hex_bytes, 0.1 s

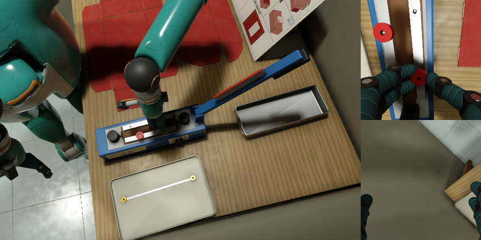R -360 544 50, -23 88 -42, 52 48 71, 126, tips 0 -75 146, 12 74 147, -12 74 147. L -101 728 280, 0 100 0, -14 0 99, 12, tips 0 14 145, 12 -14 146, -12 -15 146. Base. Camera 829, -4 94 34, 100 5 0

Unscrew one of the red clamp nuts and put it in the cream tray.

8008008008008008000008008008008008008008008008008078027FB80A80255DFFF800800800800800800800800800800800800
